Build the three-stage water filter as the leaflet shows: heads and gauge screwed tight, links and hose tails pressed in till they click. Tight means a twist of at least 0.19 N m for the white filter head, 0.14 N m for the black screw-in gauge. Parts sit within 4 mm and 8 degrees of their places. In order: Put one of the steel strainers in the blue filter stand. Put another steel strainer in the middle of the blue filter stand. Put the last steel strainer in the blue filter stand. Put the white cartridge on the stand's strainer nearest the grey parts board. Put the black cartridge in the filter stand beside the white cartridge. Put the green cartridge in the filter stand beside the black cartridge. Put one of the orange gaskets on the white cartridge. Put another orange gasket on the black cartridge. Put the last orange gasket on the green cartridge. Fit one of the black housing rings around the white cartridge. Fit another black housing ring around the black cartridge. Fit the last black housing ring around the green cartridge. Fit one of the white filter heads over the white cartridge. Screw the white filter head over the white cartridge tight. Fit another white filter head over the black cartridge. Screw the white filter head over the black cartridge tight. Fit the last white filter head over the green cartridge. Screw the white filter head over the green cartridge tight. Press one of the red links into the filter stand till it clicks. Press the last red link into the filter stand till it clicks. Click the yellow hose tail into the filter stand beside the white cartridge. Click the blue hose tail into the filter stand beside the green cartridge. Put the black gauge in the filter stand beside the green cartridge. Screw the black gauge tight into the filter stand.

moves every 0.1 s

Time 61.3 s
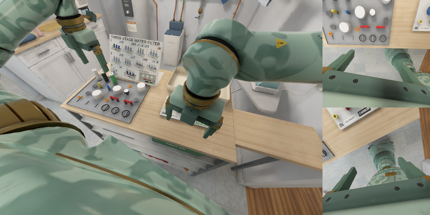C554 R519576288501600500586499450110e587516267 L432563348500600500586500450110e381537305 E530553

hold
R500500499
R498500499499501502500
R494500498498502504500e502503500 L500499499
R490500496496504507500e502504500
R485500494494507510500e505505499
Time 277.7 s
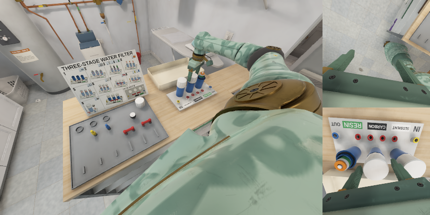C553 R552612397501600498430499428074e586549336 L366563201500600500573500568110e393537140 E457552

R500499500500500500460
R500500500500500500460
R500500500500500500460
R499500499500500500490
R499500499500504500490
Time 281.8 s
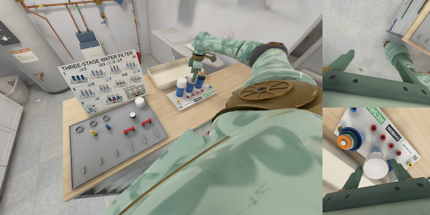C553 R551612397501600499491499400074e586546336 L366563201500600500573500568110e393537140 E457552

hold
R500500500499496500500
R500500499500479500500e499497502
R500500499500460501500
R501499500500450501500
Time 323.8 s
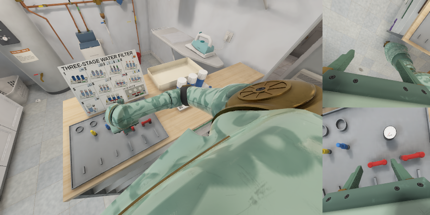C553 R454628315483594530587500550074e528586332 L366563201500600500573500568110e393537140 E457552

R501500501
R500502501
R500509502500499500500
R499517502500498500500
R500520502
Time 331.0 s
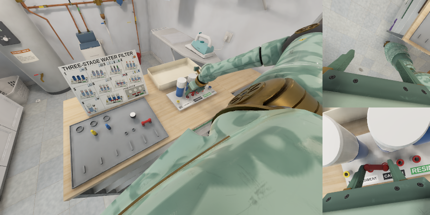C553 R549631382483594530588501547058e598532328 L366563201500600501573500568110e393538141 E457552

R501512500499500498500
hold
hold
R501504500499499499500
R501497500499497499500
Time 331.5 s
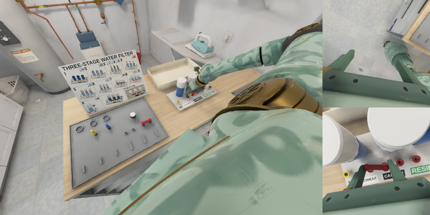C553 R549630381483594530588501547058e598532327 L366563201500600500573500568110e393538140 E457552

R501494499500491498500
R501493497502486499500
R501495496502485500500
R501498497501487500500
hold
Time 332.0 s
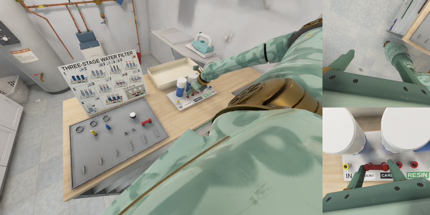C553 R550628380479594527577499563058e598528326 L366563201500600500573500568110e393537140 E457552

R500500500500498500500
hold
hold
R500501499
R500502498501499501500
R500505498
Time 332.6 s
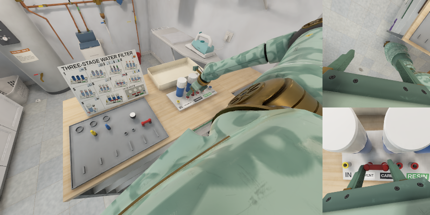C553 R550629379478594527574499567058e598528326 L366563201500600500573500568110e393537140 E457552

R500507499
R500509499
R500510500
R500507500
hold
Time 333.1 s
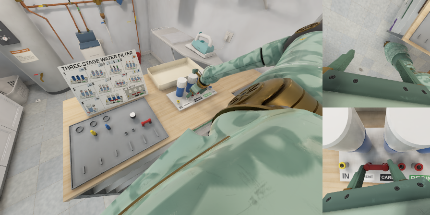C553 R549633379477594527574499567058e598531327 L366563201500600500573500568110e393537140 E457552

hold
hold
R500503500
R500507500
R499509501
R499512501
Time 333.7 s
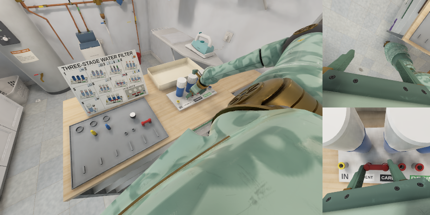C553 R549634380477593528574498567058e598532328 L366563201500600501573500568110e393538140 E457552

hold
R499512501
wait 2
R499508501
R499504500
R499501500
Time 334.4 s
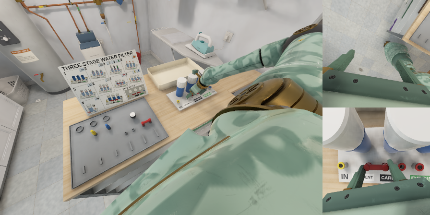C553 R550634380477593528574498567058e598532327 L366563201500600500573500568110e393538140 E457552

R500498500
R500497500
R499497500500500500500
hold
hold
R500498500
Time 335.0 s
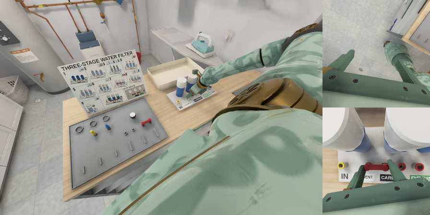C553 R550634379477593527574498567058e597532327 L366563201500600500573500568110e393537140 E457552

R500499500500500500512
R500500500
hold
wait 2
R500500499
hold
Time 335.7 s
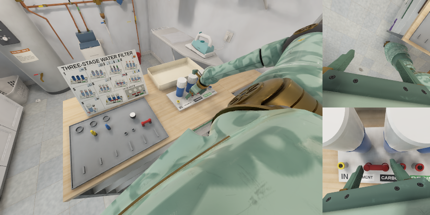C553 R550634379477593527574498567070e598532327 L366563201500600500573500568110e393537140 E457552

R500498500
R500491500
R500483497
R500480485500501500500e506483491
R497481474500502500500e507480488
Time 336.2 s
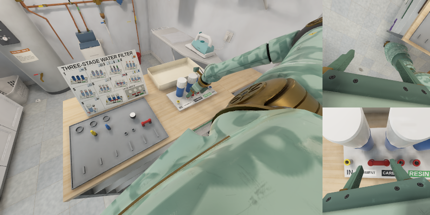C553 R549628375478593528575498566070e599527325 L366563201500600500573500568110e393538140 E457552

R483484468500502500500
R467488467499503500506
R457490471499504500500
R454494473499504500500
R453496474499503501500
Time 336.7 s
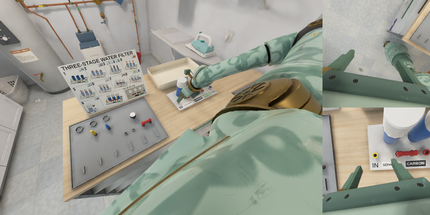C553 R530622360480594528579498562076e599528325 L366563201500600500573500568110e393537140 E457552

R453497474499503501500
R453498474499504500500
R453499474500504500500
R454500475500504500500
R454501474499504501500
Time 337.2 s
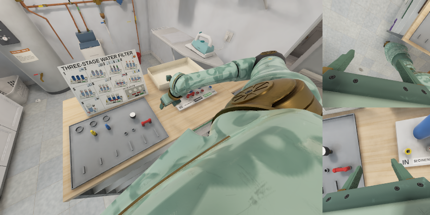C553 R508621348481594529582499557076e588552333 L366563201500600500573500568110e393537140 E457552

R454502473499504501500e456547513
R455504472500504500500
R456506471500504500500
R458509472499503500500
R466512476499502500500
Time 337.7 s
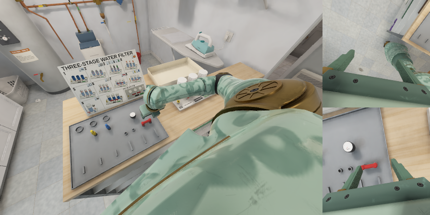C553 R482625332483594529586500551076e563574338 L366563201500600500573500568110e393537140 E457552

R475514482500502500500
R487509490
R496503496
hold
hold
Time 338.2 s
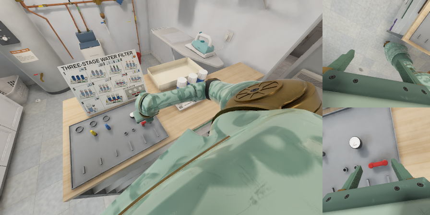C553 R477628328483594530587500550076e554581336 L366563201500600500573500568110e393537140 E457552

R501509501500499500500
R502518501500498500500
R502520500
R501517500500499501500
R500513500
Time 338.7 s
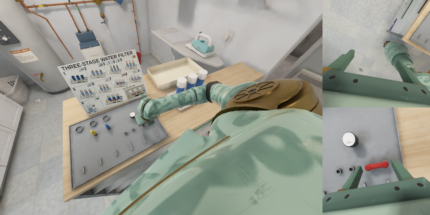C553 R477636328482594529585500552076e556583334 L366563201500600500573500568110e393537140 E457552

R500508500
R500503500
hold
hold
R501500500500500500460
R500500500500500500460
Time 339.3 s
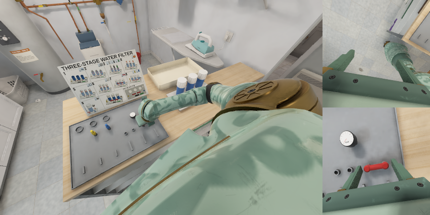C553 R477638329482594529585500552070e557584334 L366563201500600500573500568110e393537140 E457552

R500500500500500500460
R500500500500500500490
R500500500500500500490
R500500500500500500490
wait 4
R501489499
R503478500
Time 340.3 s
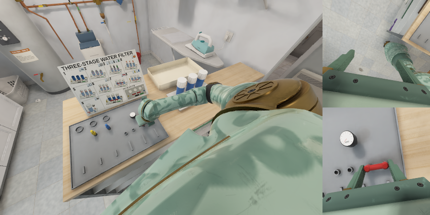C553 R477636328482594529585500552059e556583334 L366563201500600500573500568110e393537140 E457552

R513474506
R526476511
R539478515
R546480519
R549483521
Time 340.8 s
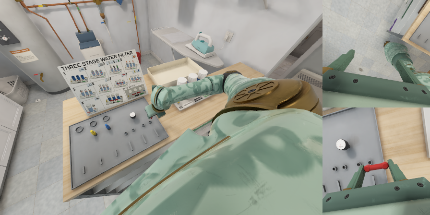C553 R492624334482594529586501552059e572569337 L366563201500600500573500568110e393537140 E457552

R550485522
R550486522
R549487523500500499500
R549489524
R549490525
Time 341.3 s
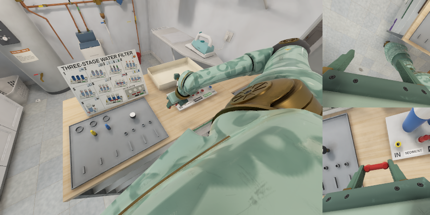C553 R519617346482594529586500551059e595538329 L366563201500600500573500568110e393537140 E457552

R549490525
R548491526e514454474
R548493528
R548495530
R547498531501501499500
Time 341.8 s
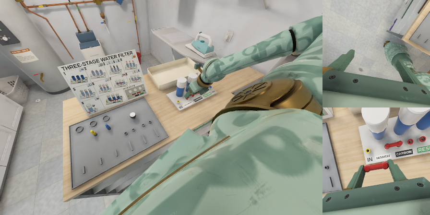C553 R545613361482594529586501551059e602514317 L366563201500600500573500568110e393537140 E457552

R545499533
R543503535e499496499
R540508537e501509504
R533517540
R525524540
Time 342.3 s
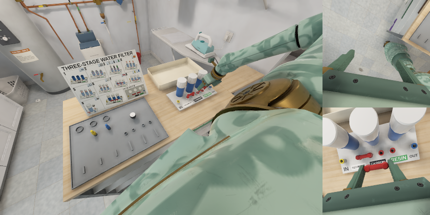C553 R566617379483594529587500550059e602515318 L366563201500600500573500568110e393537140 E457552

R512528534
R502526524501501499500
R497516512
R498506503500500500500
hold
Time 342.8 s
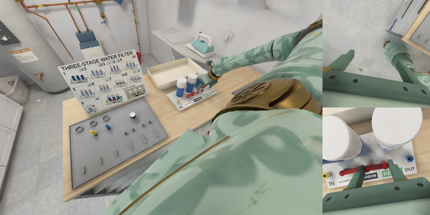C553 R569627390483594530587500549059e600527324 L366563201500600500573500568110e393537140 E457552

hold
R499504499499499500500
R500508498498498500500
R500509498
R500509499
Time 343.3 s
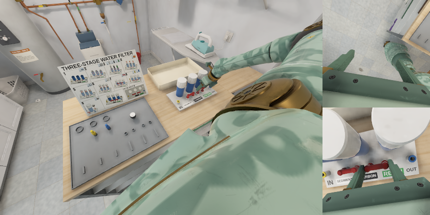C553 R569629390482594528586501551059e599529324 L366563201500600500573500568110e393537140 E457552

R500510499
R500510499
R500511499
hold
hold
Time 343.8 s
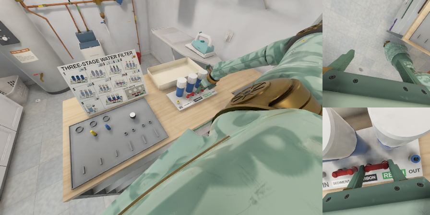C553 R569633389482594528586501551059e599532325 L366563201500600500573500568110e393537139 E457552

hold
R499503500
R499507501
R499510501
R499513501
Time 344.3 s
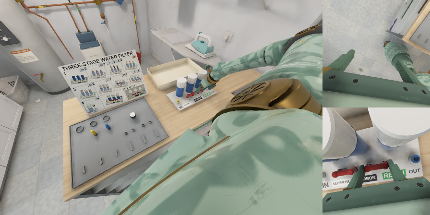C553 R569634391482594529586501551059e599533327 L366563201500600501573500568110e393538141 E457552

R499514501
hold
hold
R498509501
R498505500
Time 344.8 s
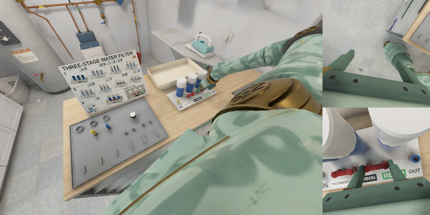C553 R569634390483594529586500551059e599533327 L366563201500600500573500568110e393538140 E457552

R499501500
R499498499
R499497500
hold
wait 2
R499499500
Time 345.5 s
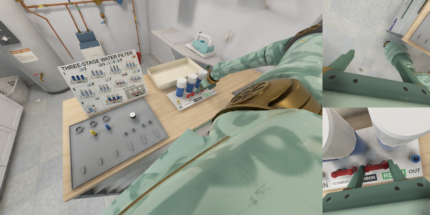C553 R569634389483594528586500551059e599532326 L366563201500600500573500568110e393537140 E457552

R499500500500500501511
hold
hold
R500500499
hold
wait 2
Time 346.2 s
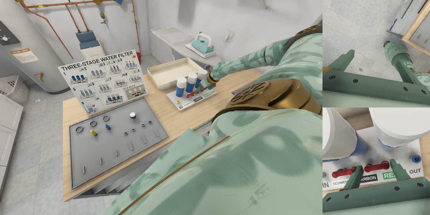C553 R569634390482594528586501551070e599532326 L366563201500600500573500568110e393537140 E457552

R500491500
R500482498
R496477486500499500500
R490476474
R477478467499498500500
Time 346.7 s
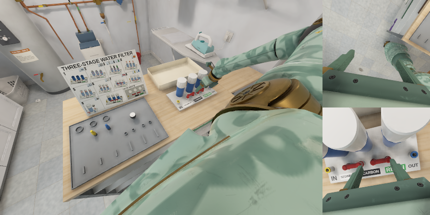C553 R567625384482594528586501552070e600523322 L366563201500600500573500568110e393537140 E457552

R464482465499498500500e501482493
R455487466499498500500
R452489469499497500500
R451492471499497500500
R450493472
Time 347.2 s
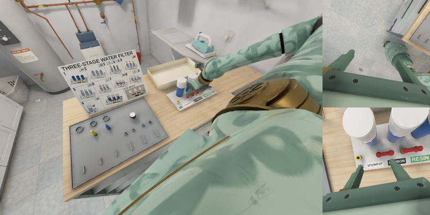C553 R547619369482595527584501555070e600520322 L366563201500600500573500568110e393537140 E457552

R450495473500498500500
R450496474500497500464
R449496475
R449497475499498501500
R449498476499498500500
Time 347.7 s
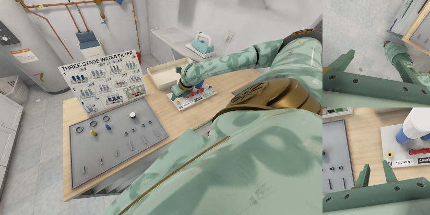C553 R517616354481595525581501558034e595538330 L366563201500600500573500568110e393537140 E457552

R449498477500498500500
R449498477500498500500e459555517
R449499477500497500500
R448499478500497500500
R448500478499498500500
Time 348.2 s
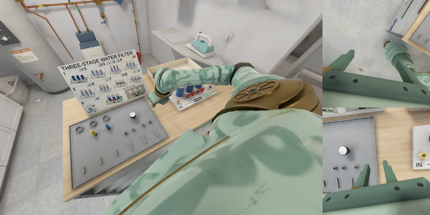C553 R490615342480595524578501562034e573566338 L366563201500600500573500568110e393537140 E457552

R448501478499498500500
R448501478500498500500
R448501478500498500500
R448501479500498500500
R448501479500497500500
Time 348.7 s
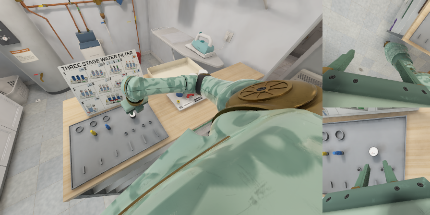C553 R462616331480595523576500565034e541577339 L366563201500600500573500568110e393537140 E457552

R447502479500497500500
R447503479499498500500
R448504479499498500500e449506479
R448505480500497501500
R448506480500497501500
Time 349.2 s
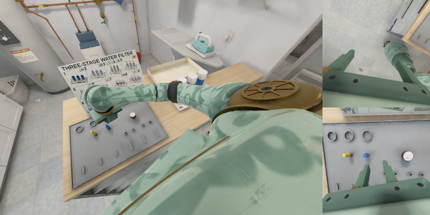C553 R433618320480596522573500568034e512580330 L366563201500600500573500568110e393537140 E457552

R448507480
R449509481499498501500
R456512484499498501500
R468513489
R483509495
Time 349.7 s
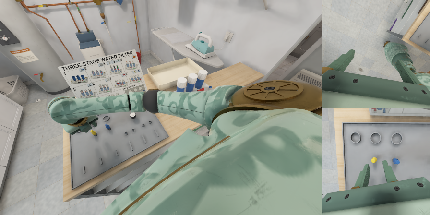C553 R409623312480596521571500571034e491577316 L366563201500600500573500568110e393537140 E457552

R495504499
hold
hold
hold
hold
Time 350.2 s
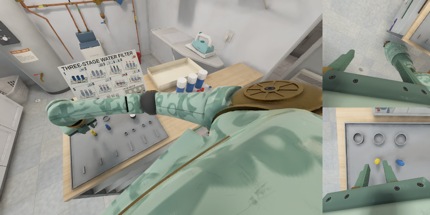C553 R408624311479596521571500571034e490578315 L366563201500600500573500568110e393537140 E457552

R499512502
R498524502
R498529501
R499526500
R501518500
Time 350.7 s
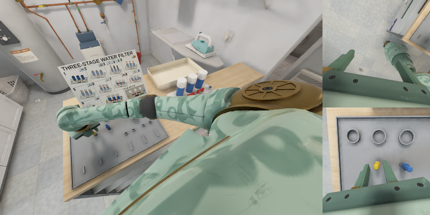C553 R407636312479596521571500571034e490580312 L366563201500600500573500568110e393537140 E457552

R501510500501500500500
hold
R500501500
hold
R501500500500500500466
hold
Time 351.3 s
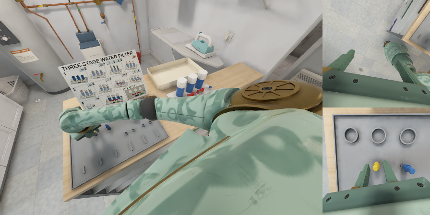C553 R407638312479595521571500571028e490581311 L366563201500600500573500568110e393537140 E457552

hold
R500499500
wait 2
R500489500
R501477501
R505467503500502500500
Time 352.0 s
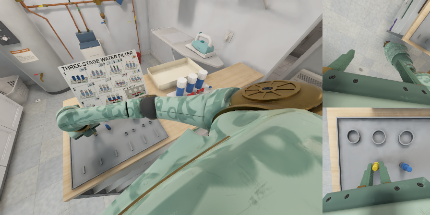C553 R407633312479595521571500571016e490580312 L366563201500600500573500568110e393537140 E457552

R510463505500504500500
R521461510500508500500e511492520
R532463516500511499500e518493526
R541470520499512499500
R546478522499512499500
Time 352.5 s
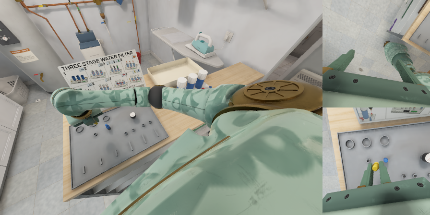C553 R420614318481595524580501560016e498577324 L366563201500600500573500568110e393537140 E457552

R549485524500513499500
R551489524500513498500
R552493524500513498500
R552496524500513499500
R552499524500513499500
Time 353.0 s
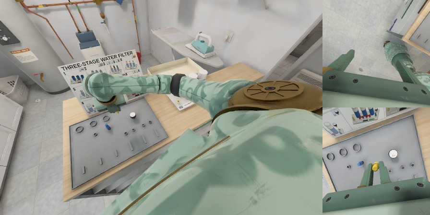C553 R446609330487595528592501540016e520574337 L366563201500600500573500568110e393537140 E457552

R552501523499512499500e547495514
R552503523499512499500e548496510
R552504523500513499500e549494507
R552505524500513499500e550492504
R552507524500513499500e551492501
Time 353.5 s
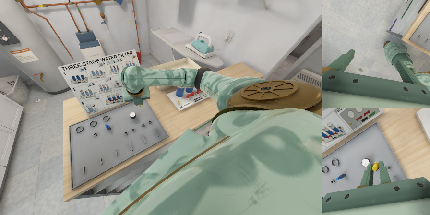C553 R473610342494595529598501519016e545571342 L366563201500600500573500568110e393537140 E457552

R552508523500513499500e551491498
R551508522500512499500
R550509522500512500500
R550511522500512500500
R550512522500512499500
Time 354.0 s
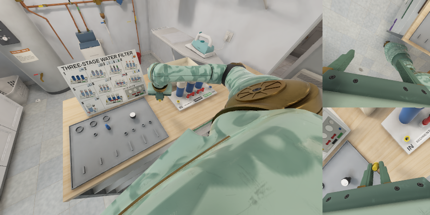C553 R500615354501596530600501496016e572564339 L366563201500600500573500568110e393537140 E457552

R550513522500512499500
R549515521500512500500
R547517520500512500500
R538518516500509500500
R528518512500505500500
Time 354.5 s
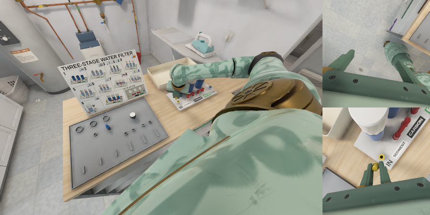C553 R524623364507596529597500475016e588552334 L366563201500600500573500568110e393537140 E457552

R515512506
R505504502
R501500500
hold
hold
R500503500
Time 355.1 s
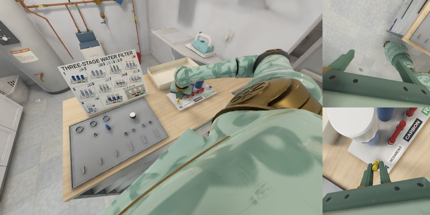C553 R528627366508596529597500474016e590550333 L366563201500600500573500568110e393537140 E457552

R499507500
R499509500
R500508500501500501500
R500509500
R500510500
